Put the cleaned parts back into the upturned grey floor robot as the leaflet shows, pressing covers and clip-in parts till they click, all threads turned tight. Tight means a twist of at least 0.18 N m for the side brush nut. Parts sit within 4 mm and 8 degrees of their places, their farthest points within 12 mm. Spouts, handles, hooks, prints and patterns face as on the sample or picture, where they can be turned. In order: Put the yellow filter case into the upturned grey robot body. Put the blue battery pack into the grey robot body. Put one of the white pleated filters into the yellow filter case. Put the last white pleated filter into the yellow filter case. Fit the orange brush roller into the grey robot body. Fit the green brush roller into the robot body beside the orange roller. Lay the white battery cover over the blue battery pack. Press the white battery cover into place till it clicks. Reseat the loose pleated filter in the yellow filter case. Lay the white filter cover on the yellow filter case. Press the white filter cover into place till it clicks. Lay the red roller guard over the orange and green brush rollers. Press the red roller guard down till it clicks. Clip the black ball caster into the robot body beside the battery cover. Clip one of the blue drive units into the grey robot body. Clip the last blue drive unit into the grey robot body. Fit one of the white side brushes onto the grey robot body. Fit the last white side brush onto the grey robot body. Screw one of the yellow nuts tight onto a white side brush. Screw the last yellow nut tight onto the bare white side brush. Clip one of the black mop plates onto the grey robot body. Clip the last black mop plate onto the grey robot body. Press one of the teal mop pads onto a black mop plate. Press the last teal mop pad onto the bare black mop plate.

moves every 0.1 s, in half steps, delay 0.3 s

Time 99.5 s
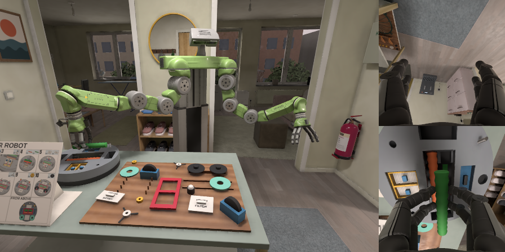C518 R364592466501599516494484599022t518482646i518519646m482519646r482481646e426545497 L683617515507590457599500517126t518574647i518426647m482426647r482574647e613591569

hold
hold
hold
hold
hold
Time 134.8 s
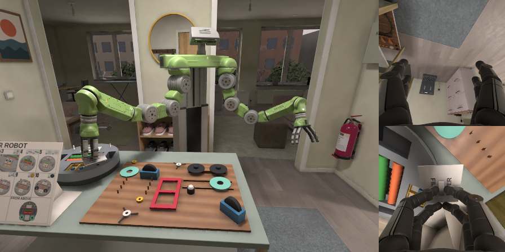C518 R386591433487599492554500416008t518488646i518512646m482508645r482493645e439562488 L683617515507590457599500517126t518574647i518426647m482426647r482574647e613592568

R441508515498536501500t500505498i500493497m500497499r500503499
R448512511500532500500t500506498i500491497m500496498r500504498
R455520506500528500500t500507497i500490496m500495497r500505497
R461542504501518502500t500508497i500489495m500494497r500506497e488498514 Le503502508
R470558503i500488495m500493497r500507497e494514515
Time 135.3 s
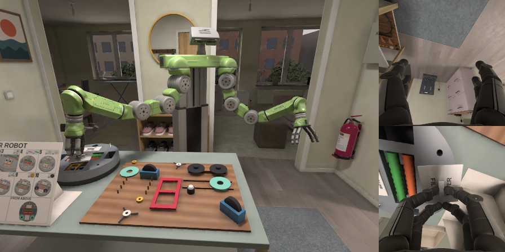C518 R369591439485599497520500402007t518488646i518511646m482507645r482493645e430557488 L683617515507590457599500517126t518574647i518426647m482426647r482574647e613592568

R480542500e499516516
R489518496498498501500t500505498m500492497r500508497
hold
Rt500497502i500504503m500503502r500497502
Rt500501500i500499500m500498500r500502500
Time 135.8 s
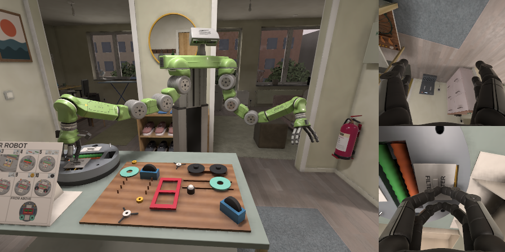C518 R360600442485599500507501400000t518493644i518505643m482506644r482494644e426556489 L683618515507590457599500517126t518574647i518426647m482426647r482574647e614593568

Rt500497502i500505502m500504502r500496502
hold
R498504494
hold
hold
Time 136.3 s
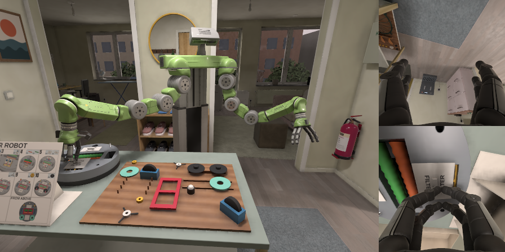C518 R360600442484599499507500400001t518491646i518508645m482508646r482492646e426557489 L683618515507590457599500517126t518574647i518426647m482426647r482574647e614593568

R495504494t500499500r500499500
Rt500494500i500506501m500506500r500493500
Rt500490500i500510501m500510500r500489500
R496506495t500491500
Ri500506500m500506500
